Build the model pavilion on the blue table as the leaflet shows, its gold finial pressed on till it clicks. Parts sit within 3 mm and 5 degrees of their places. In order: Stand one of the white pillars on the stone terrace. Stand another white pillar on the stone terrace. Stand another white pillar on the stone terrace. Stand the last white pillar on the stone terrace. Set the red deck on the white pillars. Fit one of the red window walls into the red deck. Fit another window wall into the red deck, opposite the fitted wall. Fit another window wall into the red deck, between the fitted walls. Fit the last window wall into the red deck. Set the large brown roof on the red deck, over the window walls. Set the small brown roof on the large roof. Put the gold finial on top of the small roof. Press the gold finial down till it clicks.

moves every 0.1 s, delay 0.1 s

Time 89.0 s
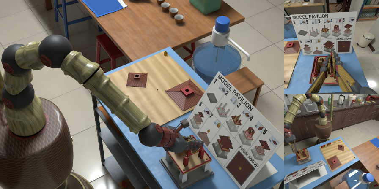C548 R548824482564568536549500413005e425720499

R499504501
R499506500
R498509500
R498513500
R498515501
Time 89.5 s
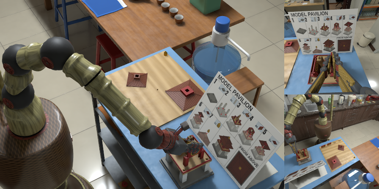C548 R548828482564568536549500413005e426722498

R499516501
R499515501
R498512501
R498509501
R498506500
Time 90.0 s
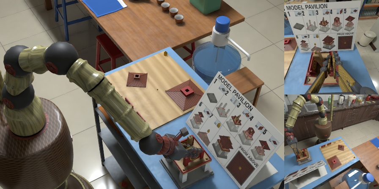C548 R548836483564568536549500413005e429726497

R499504500
hold
hold
R499500501500500500510
R499500501500500500504
hold
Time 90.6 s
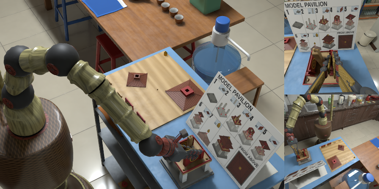C548 R548838483564568536549500413005e430727496

hold
hold
R498497500
R498496500
hold
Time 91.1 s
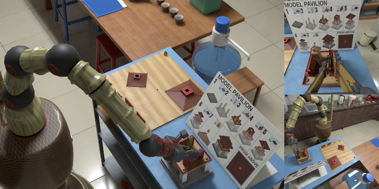C548 R548839482564568536549500413010e430727496

hold
hold
hold
hold
R497497501
hold
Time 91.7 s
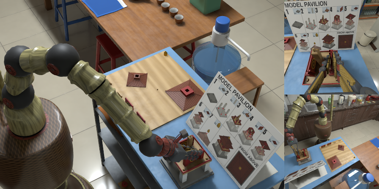C548 R548838482564568536549500413010e430727497

hold
R499498501
hold
R499497501
R496490499
R493480497
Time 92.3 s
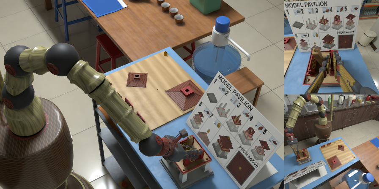C548 R547838483564568536549500413010e429726497

R494470495
R496464497
R498455504500502500500
R498449512500505500516
R496448525500508499500
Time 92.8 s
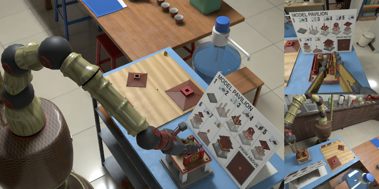C548 R546824482564568536548501412010e423719499

R493454536501511499500
R489463544501513498500
R487470548501514497500
R483478550501514497500
R480483551501515496500
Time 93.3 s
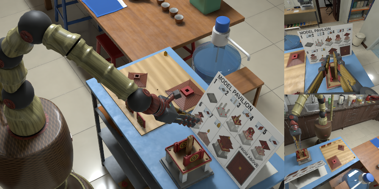C548 R542803500572566523530500405017e406706516

R475489551501516496500
R471494551501517496500
R469498549501518497500
R467502547500518498500
R466505545500518498500
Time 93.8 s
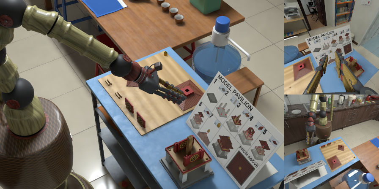C548 R530798525580561501501500400026e385702529

R465507543500518499500
R463510541501518500500
R462513540501518501500
R461517538501518502500
R461519537501519503500
